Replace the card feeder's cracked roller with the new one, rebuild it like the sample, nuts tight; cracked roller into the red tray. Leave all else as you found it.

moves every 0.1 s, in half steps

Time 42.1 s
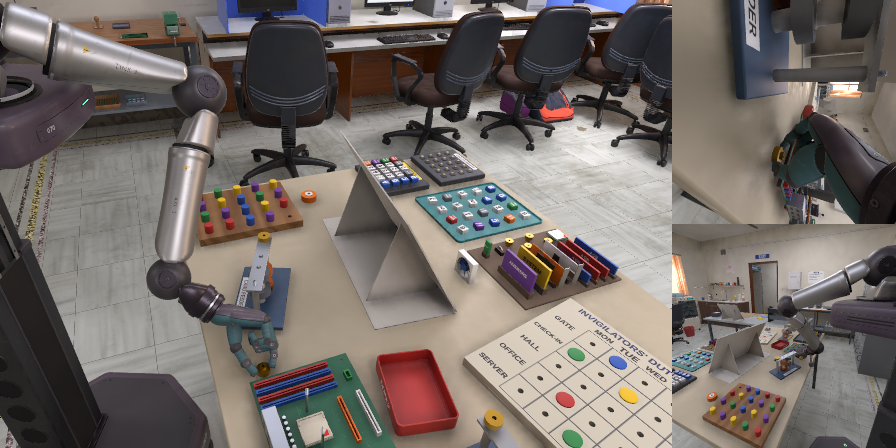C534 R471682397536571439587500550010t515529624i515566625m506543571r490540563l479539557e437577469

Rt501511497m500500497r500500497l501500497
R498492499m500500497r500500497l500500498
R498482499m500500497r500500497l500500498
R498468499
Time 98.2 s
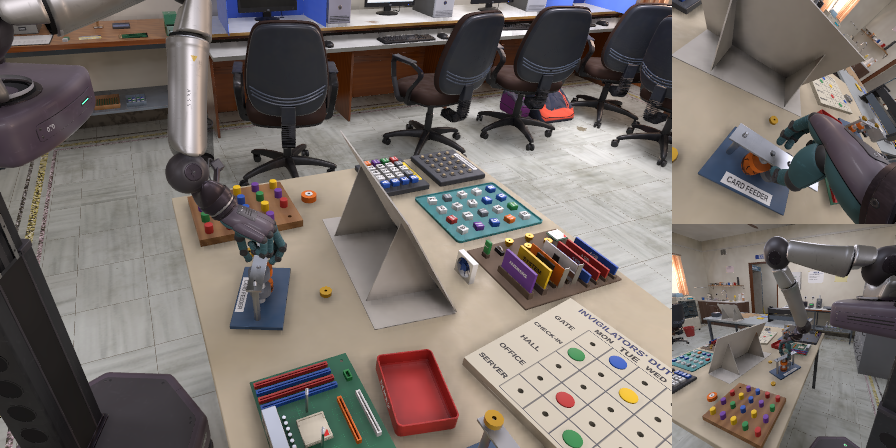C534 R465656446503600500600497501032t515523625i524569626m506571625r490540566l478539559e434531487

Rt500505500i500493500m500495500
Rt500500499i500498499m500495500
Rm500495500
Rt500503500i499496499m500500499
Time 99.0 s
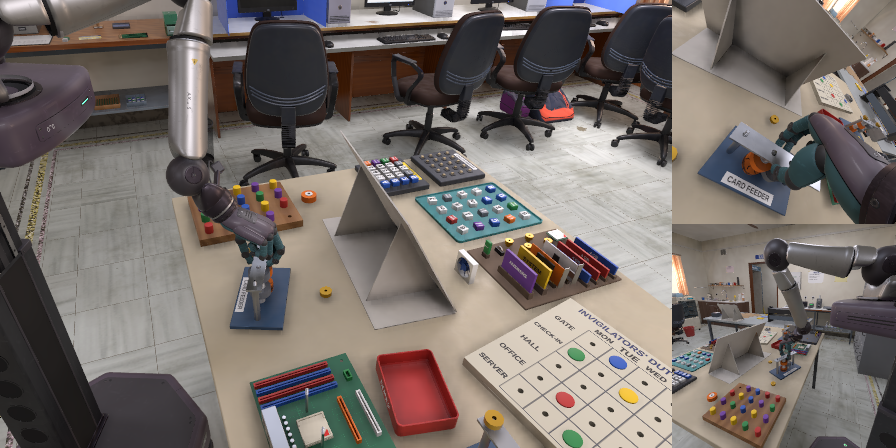C534 R465657446503600500600497501025t515525624i524565626m507566625r490540563l479539557e434532487

Ri498487496m499491497r500500497l501500498
R499494497l500500498
R499488497m500492497r500500497l500500498
R499478497r500500497l500500498
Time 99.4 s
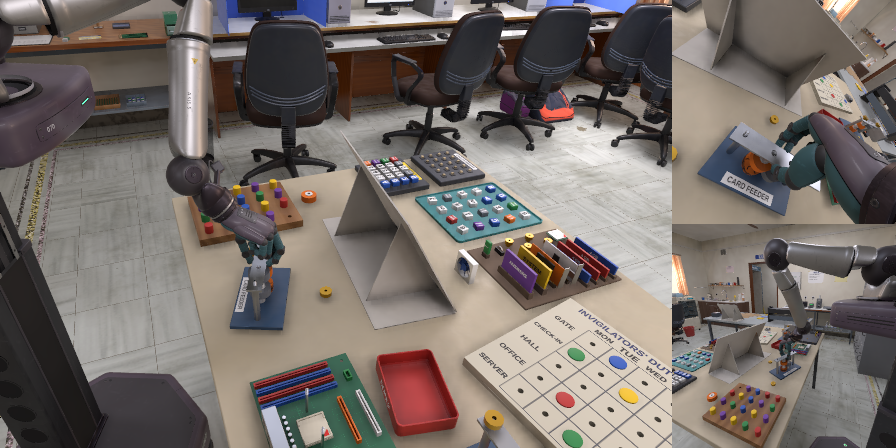C534 R465657446503600500600497501024t515525625i524565626m506565625r490540560l479539555e434531487

R499472497
R498470499r500501498l500501498
R498472499
R498480499
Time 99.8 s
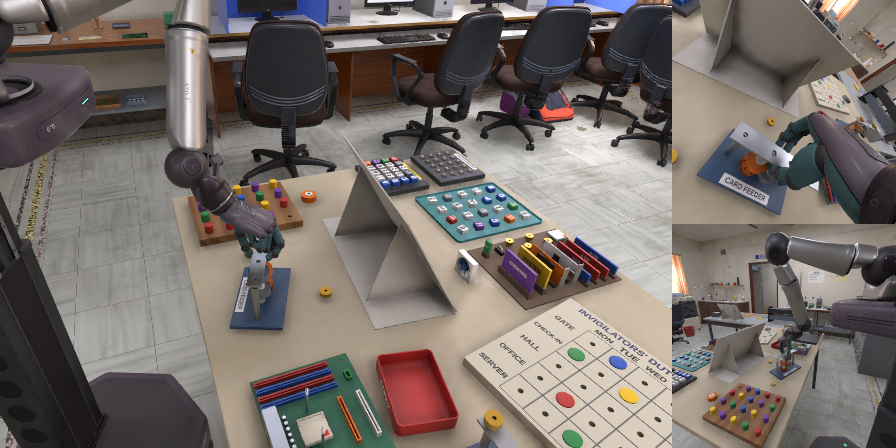C534 R465652446503600500600497500024t515525625i524564626m506565625r490541558l479540552e433527487

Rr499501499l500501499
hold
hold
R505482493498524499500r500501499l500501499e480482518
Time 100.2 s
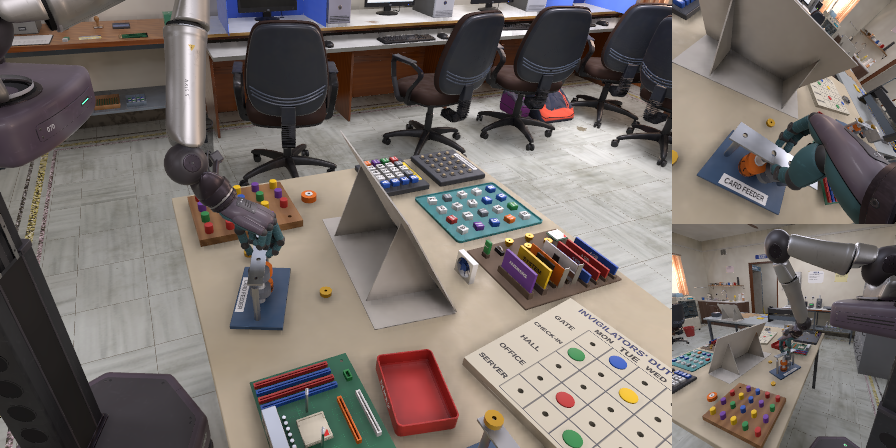C534 R465651446503600500600497501024t514525625i524564626m506565625r490541557l478541551e433525487

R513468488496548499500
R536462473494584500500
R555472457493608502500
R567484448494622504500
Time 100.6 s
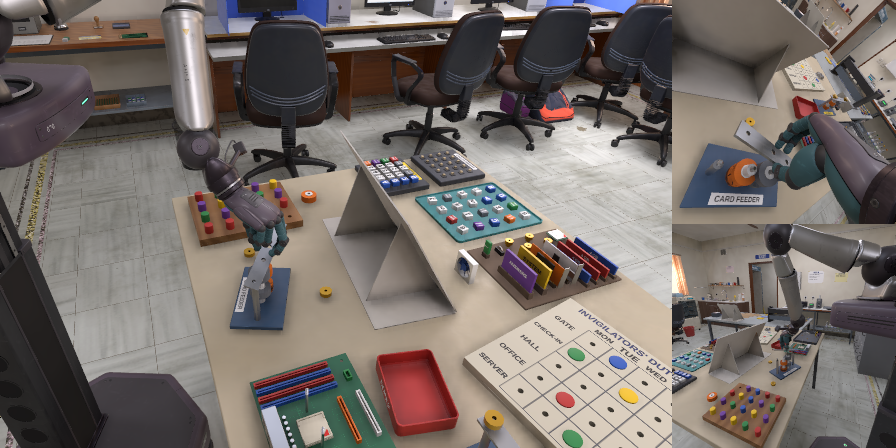C534 R471647442503600495592496461007t515536622i523557624m506560623r490542556l478542551e427520492

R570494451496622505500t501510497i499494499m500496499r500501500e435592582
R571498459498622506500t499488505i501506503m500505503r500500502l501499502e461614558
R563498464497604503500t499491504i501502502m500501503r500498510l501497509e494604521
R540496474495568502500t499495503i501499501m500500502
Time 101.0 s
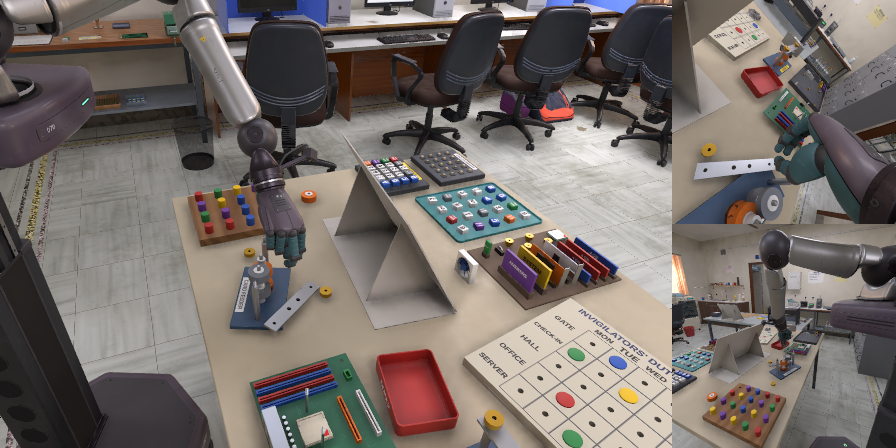C534 R483646434496600495545498411008t515535623i523557625m506560625r490541559l479540554e421535502

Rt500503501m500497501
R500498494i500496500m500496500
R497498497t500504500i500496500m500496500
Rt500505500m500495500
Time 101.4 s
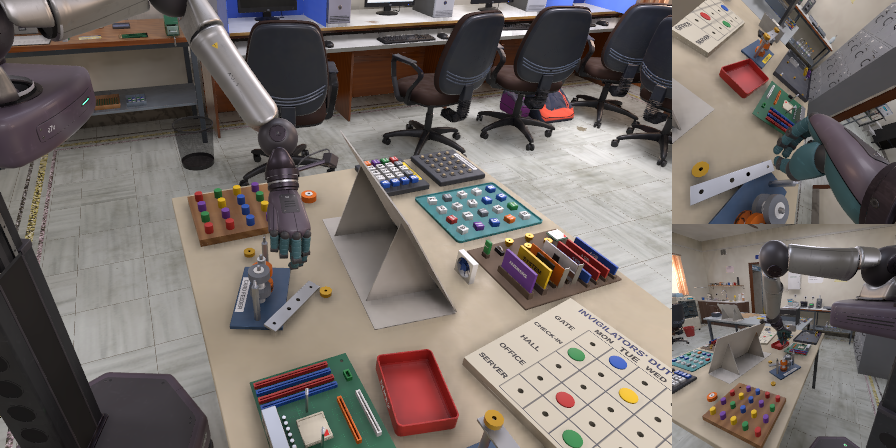C534 R485646432494600494533496406001t515538624i524552625m506556625r490540566l479539560e421538501

Rt500501500i500501500m500501500
R500492506500494500500t500485500i501518500m500515500
R503484520501488503500t500481500i501521500m500519500
R507490539503476503500i500517500
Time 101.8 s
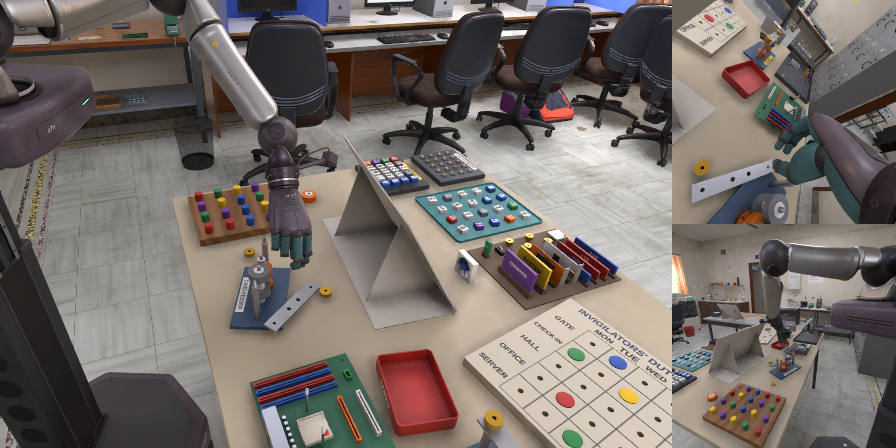C534 R485645434494600494536496407021t515529625i525565625m506566625r490540566l479539560e421537502

R509506550503466503500m500506500
R509534548504458501500i499502500
R506558536506454502500
R502576522506452502500
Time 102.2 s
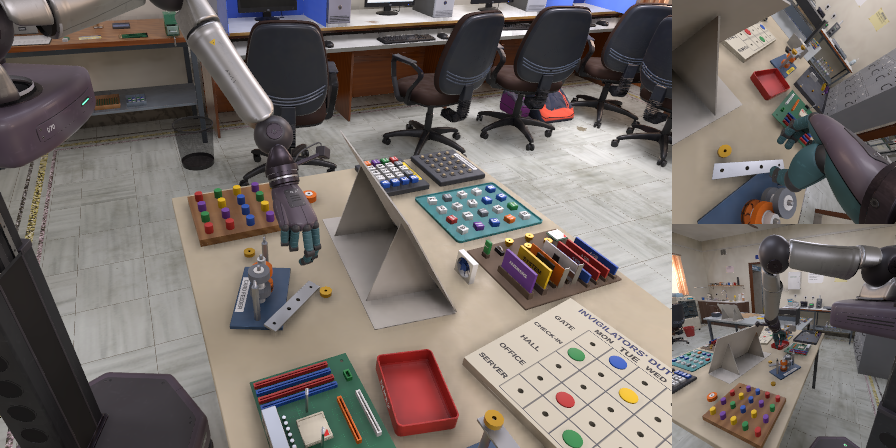C534 R487649442493600494555499417036t515521625i524572625m506572625r490540566l479539560e420536502

R501582513505454504500
R501584509505454504500
R499584504503454503500
R499580502504458501500
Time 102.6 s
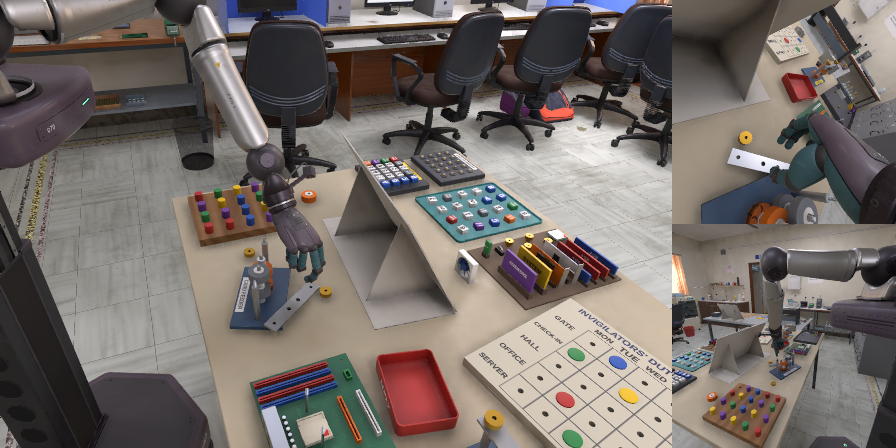C534 R487664444492600495576502435036t515521625i524572625m506572625r490540566l479539560e426542497

R497576501504464501500
R497560501504474501500
R498540499502484501500
hold
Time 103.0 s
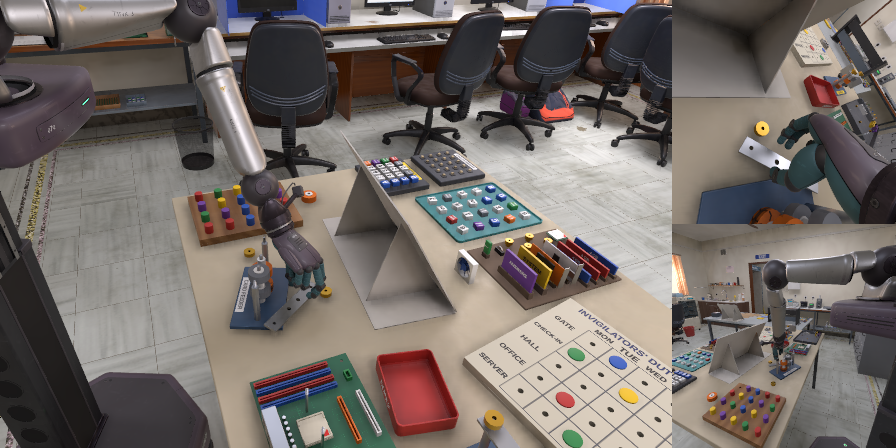C534 R487675444492600495586504450036t515521625i524572625m506572625r490540566l479539560e431548492

R498506499500496500500
hold
hold
R499498497
hold
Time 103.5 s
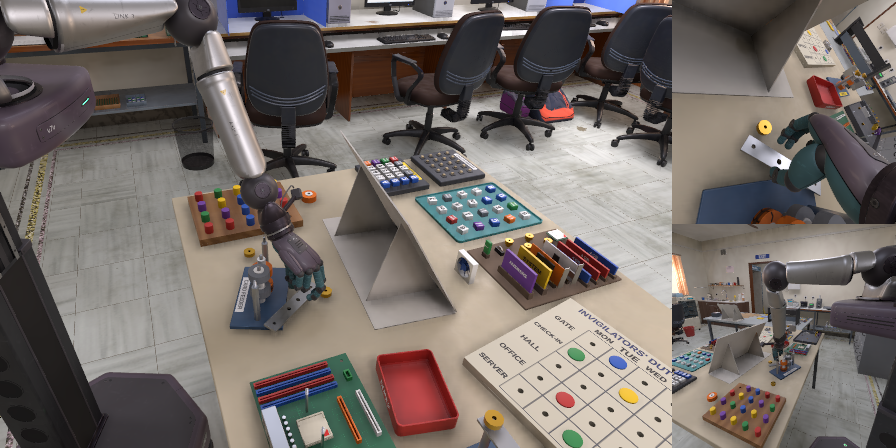C534 R487676445492600494587504451036t515521625i524572625m506572625r490540566l479539560e431549491

hold
R498512499505500504500
R498524499510500508500
R498530499
R499524497
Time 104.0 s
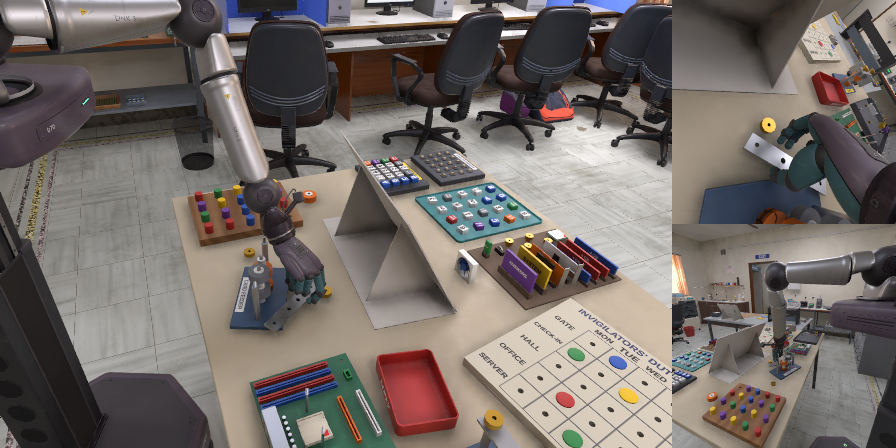C534 R487679445489599498587509451036t515521625i524572625m506572625r490540566l479539560e435549486

R498514499
hold
R498500499
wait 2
R498500499t500506500i500495500m500495500
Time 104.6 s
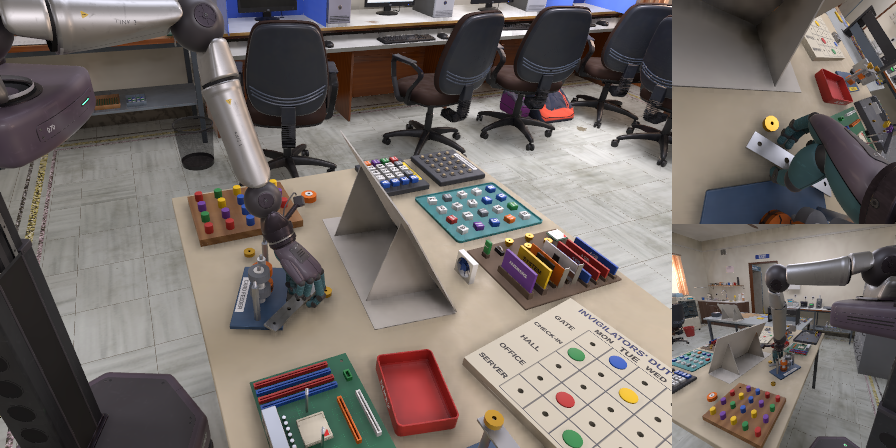C534 R487681445488599499587509451036t515521625i524572625m506572625r490540566l479539560e435550486

hold
Rt500506500m500495500
Rt500499500i500495500m500495500
Rt500505499i500498500m500498499
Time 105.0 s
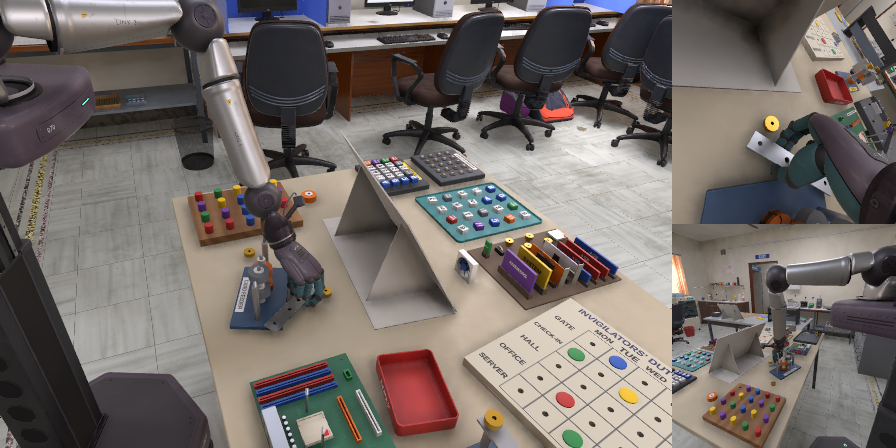C534 R487681445488599499587509451028t515525625i524568625m506568626r490540566l479539560e435550486

Rt501513497i499495499m500495498r500500498l500500498
Rt502522494i499493498m500493497r500500497l501500497
R499498497t502521494i499492498m500491497
Rt502521494i499490497m500490496r500500497l501501497
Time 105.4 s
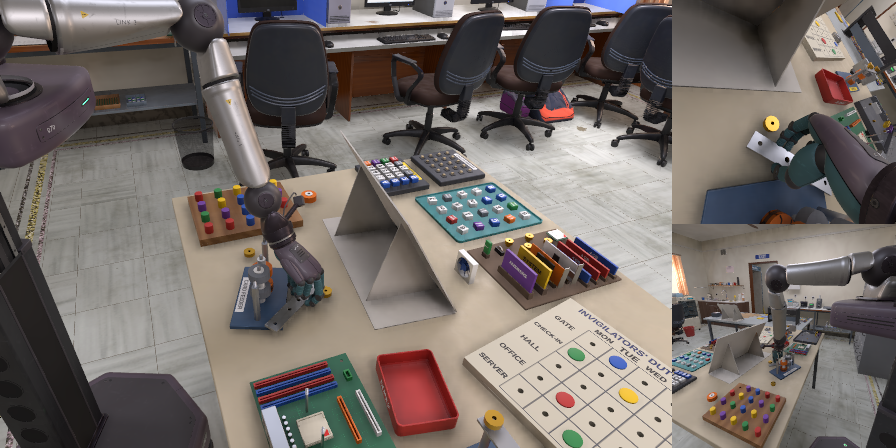C534 R487681445488599499587509451025t515527624i524567625m506567625r490540563l479539557e435550486

Rr500500497
Rl500500498
Rr500500497l500500498
R498494499
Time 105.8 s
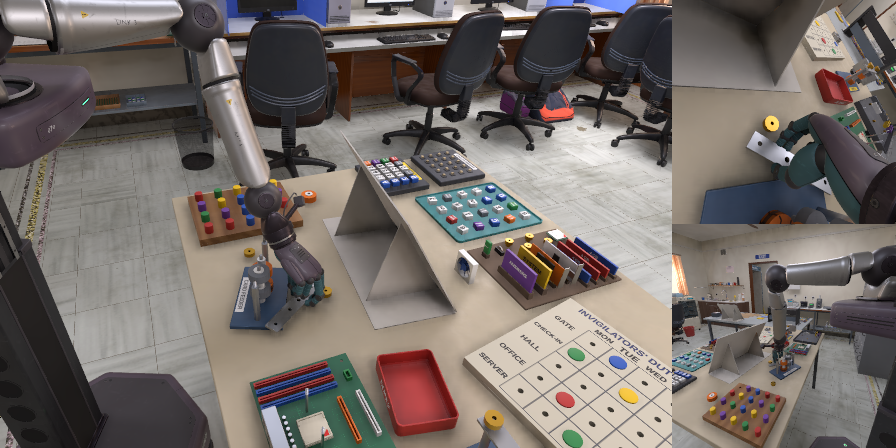C534 R487681445488599499587510451025t515527624i524567625m507567625r490540560l479540554e436550486

R498490499501500498500r500501497l500501498
R496484499500500494500
R496480499501500487500
R494478498500500483500r500501498l500501498
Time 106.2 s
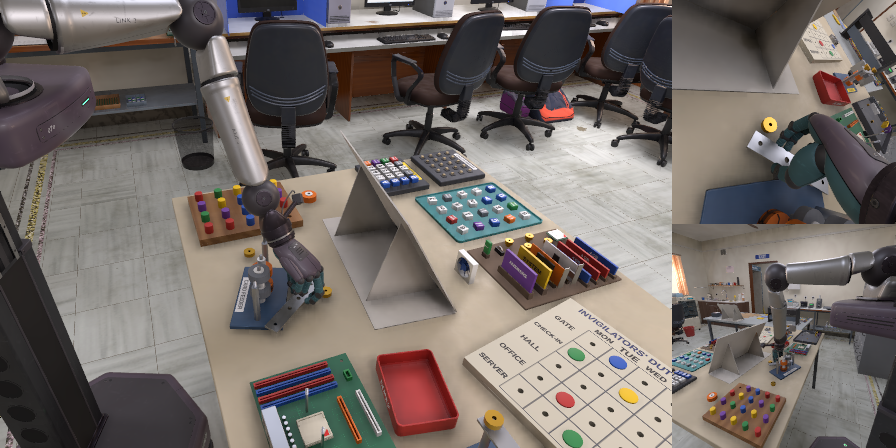C534 R487679445491600499587507451025t515527624i524567625m507567625r490541558l479541552e435549487

R494476498501500479500
R494476498501500481500
R497480497501500485500r499502499
R499486497
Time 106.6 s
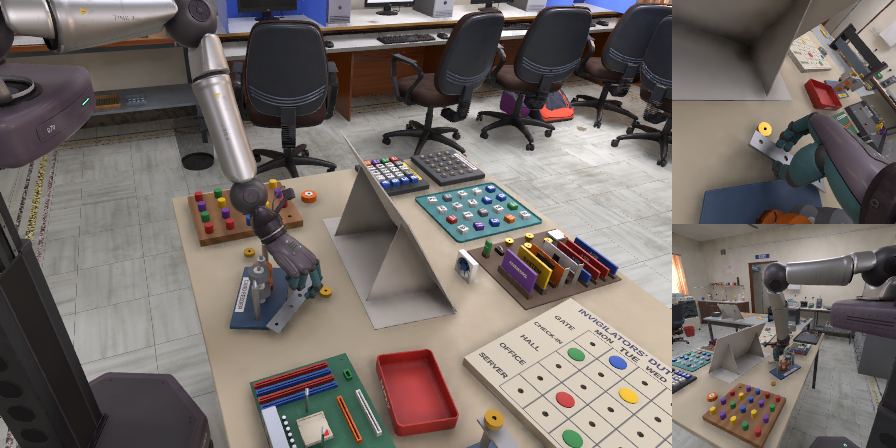C534 R487676445502600499587498452020t515531624i524564625m507567625r490542556l478541551e431550492

Ri499492498m499489496
hold
hold
hold
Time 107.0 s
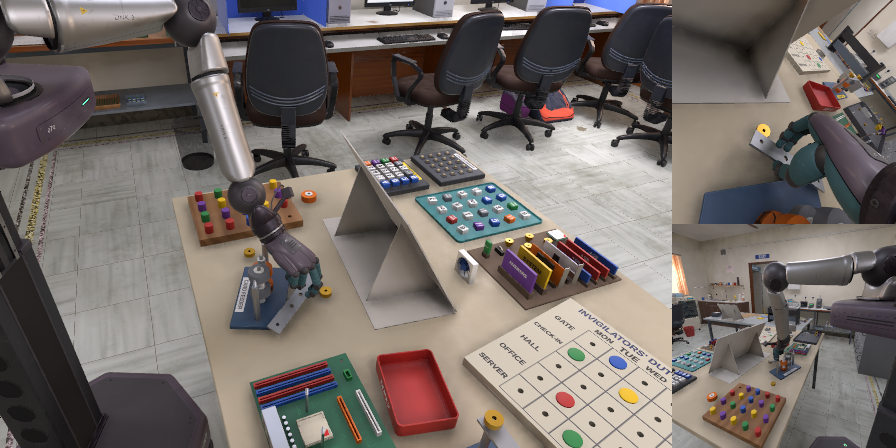C534 R487675445503600499587497451020t515531624i523564625m507567626r490543556l478542551e430550492

R496498499e503496497
Re515490484
Re522480476
Re531478465
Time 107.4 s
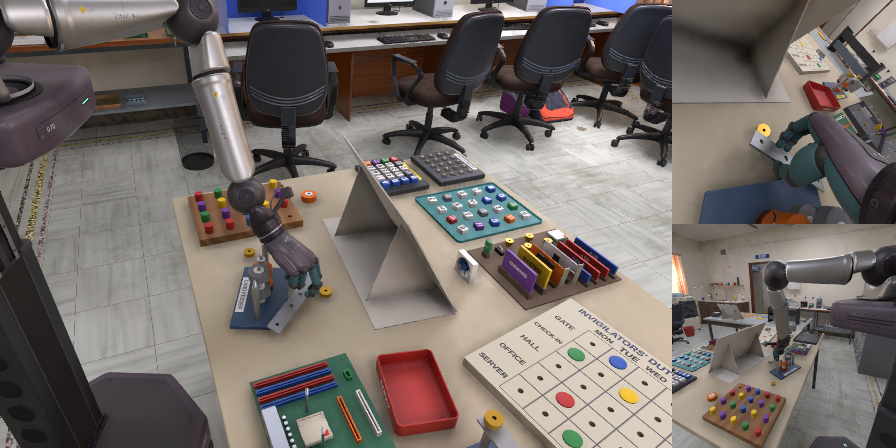C534 R487675445503600499587497451020t515531624i523564625m507567626r490543556l478542551e432548490

Re531476463
R501498503497500501500e516484480
R503498510492500503500e492500510
R507496522490498505500e465518542
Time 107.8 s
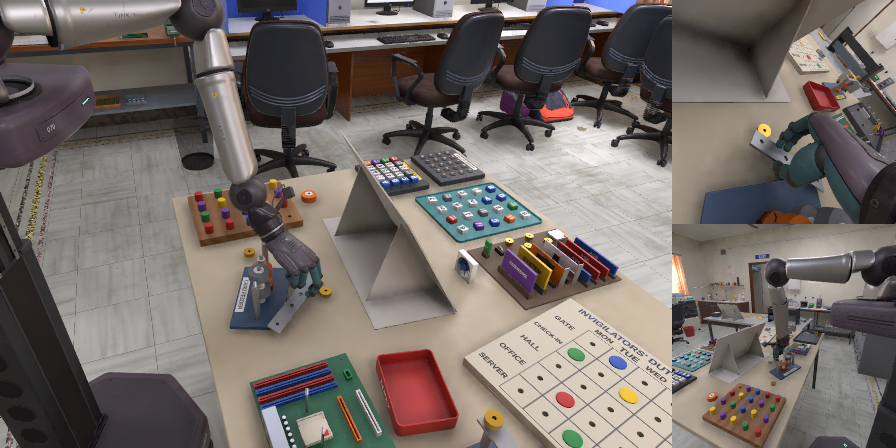C534 R487675446502600497587497451020t515531624i523564625m506567626r490543556l478542551e435545487

R509498533490496505500
R508498546492496505500t504517495i499489497m500490496
R509498557492498503500i497484495m500499500
R504498563495498502500
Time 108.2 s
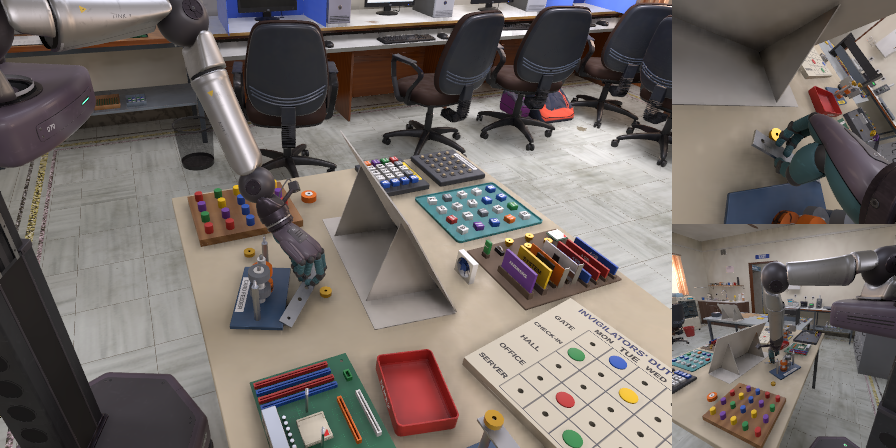C534 R489675453499600492588497453011t514536623i524567626m506557622r490543556l478542551e425551497

R501498571498496499500t504514495i497482494m500501501
R496496573500494500500
R491498574500492500500
R484498575498486499500
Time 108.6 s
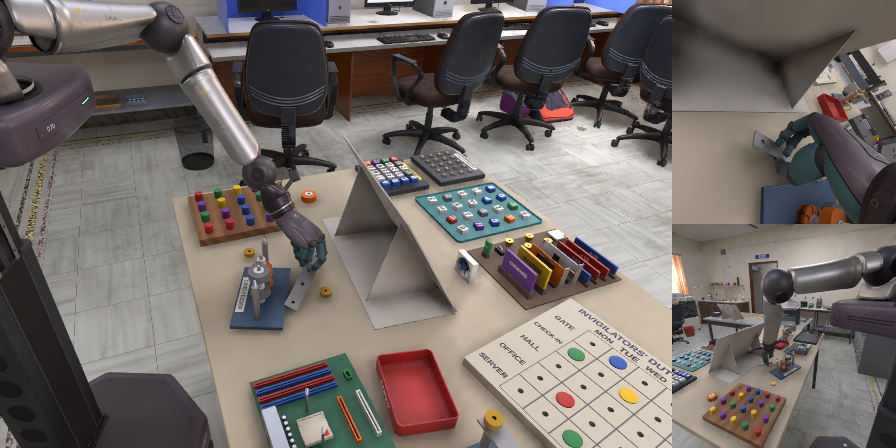C534 R489675466499600491590497457011t514536623i525567626m506558622r490543556l478542551e412558506

R477500577498482499500
R471498577497476497500t506514495i496481494m500500501
R466500573497474497500
R461502569496470494500
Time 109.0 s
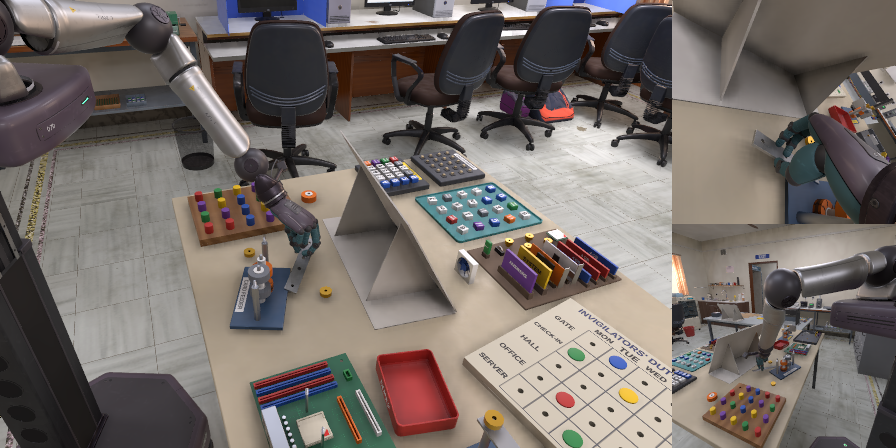C534 R484675479502599489595494470011t515536623i524567626m506557623r490543556l478542551e402559512

R456504565494468493500
R455506558493466491500m500502501
R454508549493468491500
R458510538491472490500
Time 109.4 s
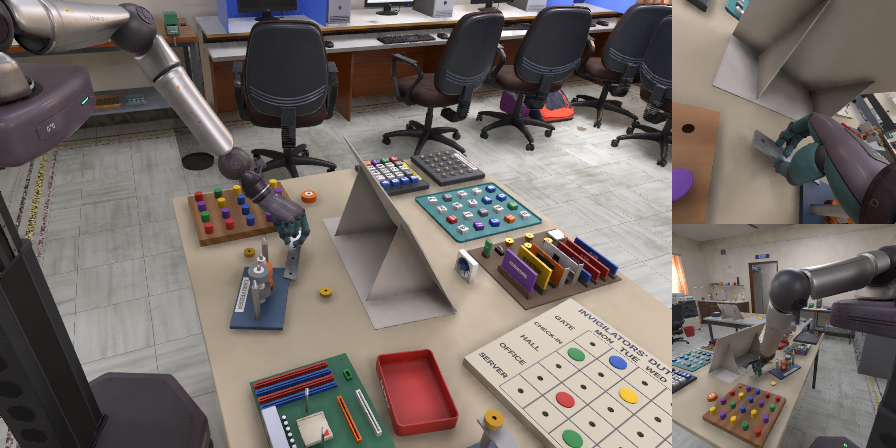C534 R477677489510599486599489489011t515536623i524567626m506557623r490543556l478542551e392561515

R464510527492476488500
R475506516493482491500
hold
hold
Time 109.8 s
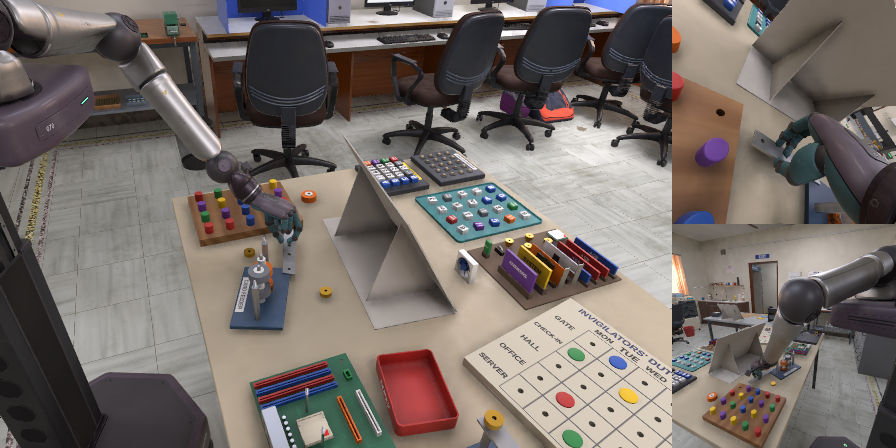C534 R473678492516597483599484499011t515535623i524567626m506558623r490543556l478542551e383566517

Ri497481493m500502502
hold
hold
hold
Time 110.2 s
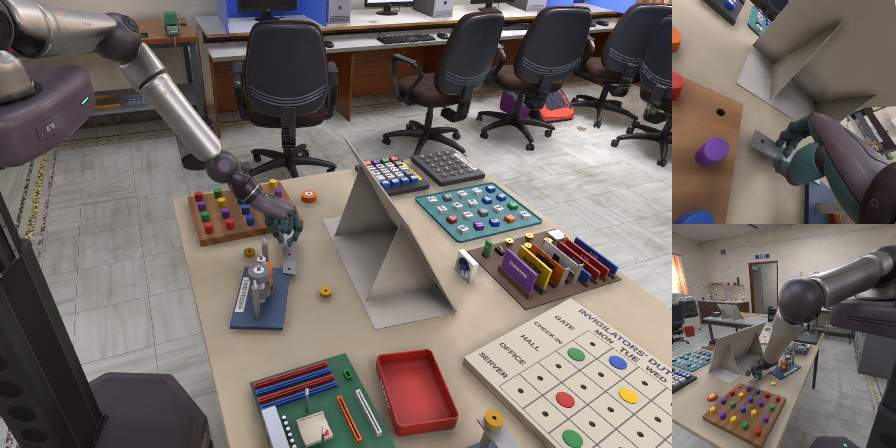C534 R473678492516597483599484499011t515535623i524567626m506558623r490543556l478542551e383566517

Re513492501
Re523484500
Rt502516494i498487496m500496498e532476499
Re533476498
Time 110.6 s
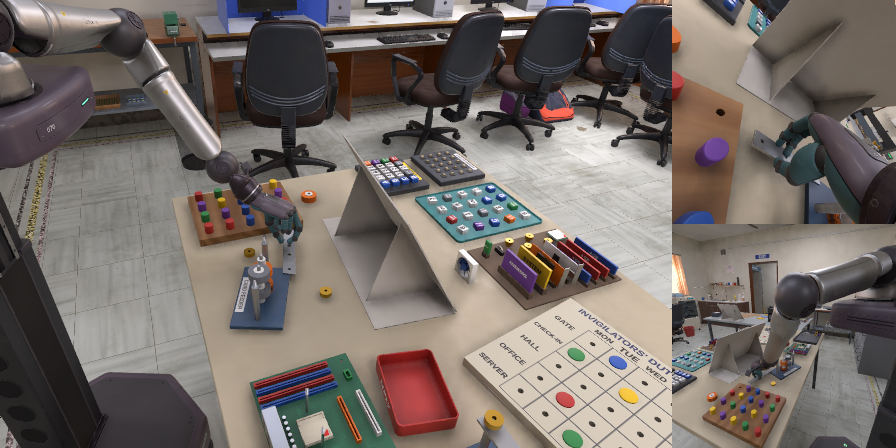C534 R474678492516597483599484499011t515536623i524567626m506557623r490543556l478542551e386563517

R496498499499506497500e504496500
R494500500500508494500i498485496m500498500e476518502
R490502503499510491500e467524502
R491504501497510492500e480516501
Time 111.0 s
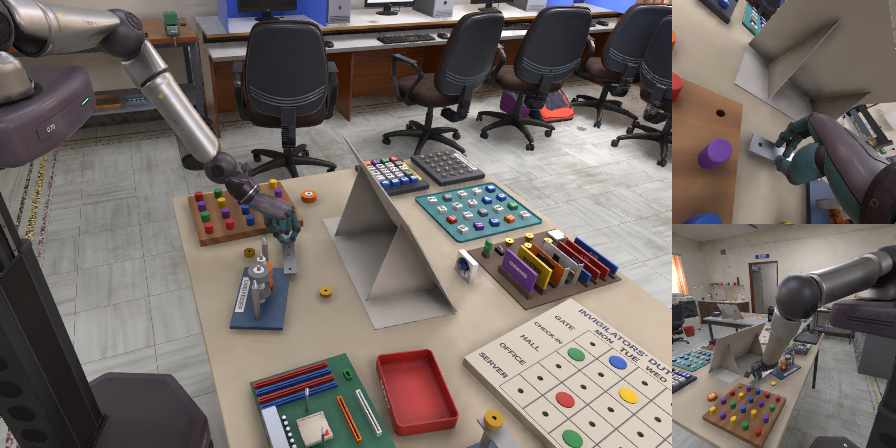C534 R473678493518597482598481495000t516545620i523558624m506554622r490543556l478542551e385564517

R494506500493510495500t502513496m500498499e513494499
R494510498491510496500m500497499
R495508496490508498500t499490505i501500502m500500503r500497510l501498509
Rt499492505
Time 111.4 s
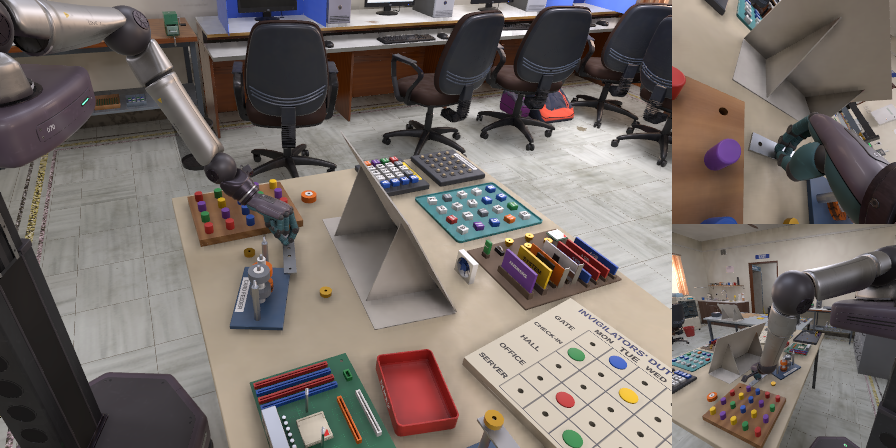C534 R472680493519595476597478491000t516544621i523555625m506554624r490541561l479540555e389562516

R497502497t499494504i501498501m500499502
Rt499498502i500496500m500496500r500500503
R499498497500500500500m500498500
Rt500503499i499495498m500496498r500500499l500500499
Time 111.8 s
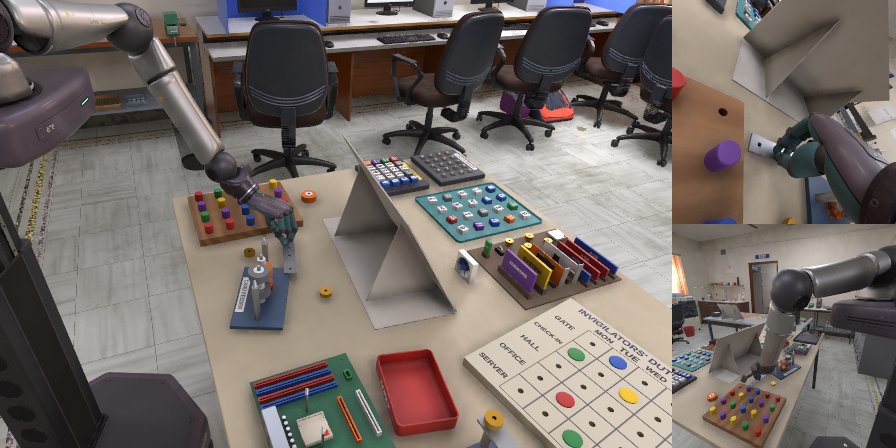C534 R472679493519595475597478491000t516544623i524553626m506553626r490540566l479539560e391561516

Rt501511496i498492497m500492496r500500497l500500497
Rt502517493i497490496m499490495
Rr500500497l501500497
hold
